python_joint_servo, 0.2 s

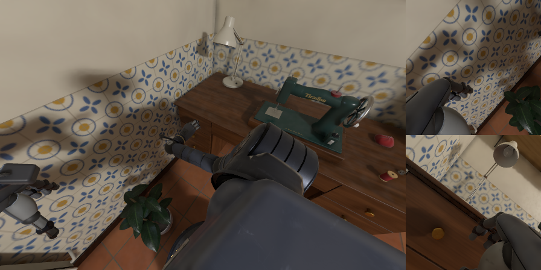R joints 15 18 -13 65 -61 -90 103, 494 -519 694, 3 -71 -71, 3 -71 71, 56, tips 15 17 125, 21 77 125, 3 99 125, -13 77 121, -28 79 109. L joints 105 39 -89 133 74 -84 80, 409 70 1016, -8 2 -100, -96 26 8, 96, tips 15 12 123, 21 -106 124, 4 -106 125, -13 -107 122, -28 -104 102. Torso joints 642. Camera 95 -64 1349, 37 -53 -76, -82 -58 0
right.servo_j([0.262, 0.310, -0.225, 1.142, -1.070, -1.563, 1.789])
right.gripper.move(0.056)
right.move_thumb(0.015, 0.017, 0.125)
right.move_index(0.021, 0.077, 0.125)
right.move_middle(0.003, 0.099, 0.125)
right.move_ring(-0.013, 0.077, 0.121)
right.move_little(-0.028, 0.079, 0.109)
left.servo_j([1.838, 0.686, -1.550, 2.316, 1.300, -1.461, 1.400])
left.gripper.move(0.096)
left.move_thumb(0.015, 0.012, 0.123)
left.move_index(0.021, -0.106, 0.124)
left.move_middle(0.004, -0.106, 0.125)
left.move_ring(-0.013, -0.107, 0.122)
left.move_little(-0.028, -0.104, 0.102)
torso.move(0.642)

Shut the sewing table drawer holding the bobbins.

right.servo_j([0.254, 0.262, -0.250, 1.207, -1.104, -1.633, 1.747])
right.gripper.move(0.047)
right.move_thumb(0.015, 0.016, 0.125)
right.move_middle(0.004, 0.078, 0.126)
left.servo_j([1.839, 0.685, -1.550, 2.315, 1.300, -1.463, 1.402])
